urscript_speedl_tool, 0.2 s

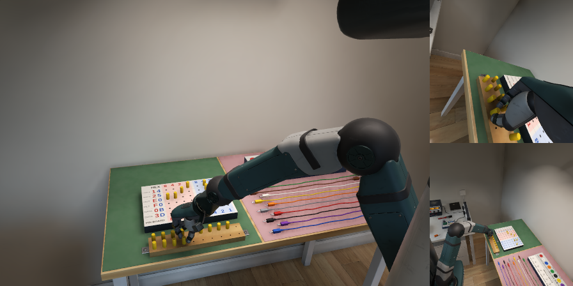R -73 648 661, 0 100 0, -82 0 58, 5, tips 15 32 124, 16 60 125, 6 43 74. Camera 692, 1 45 89, 100 -3 0

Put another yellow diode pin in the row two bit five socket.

speedl(in_tool([0.001, -0.004, 0.002, 0.00, 0.00, 0.00]), a=5)
rq_move(255)
set_thumb([0.000, 0.007, 0.000])
set_index([0.002, -0.019, 0.000])
set_middle([0.000, 0.000, 0.000])
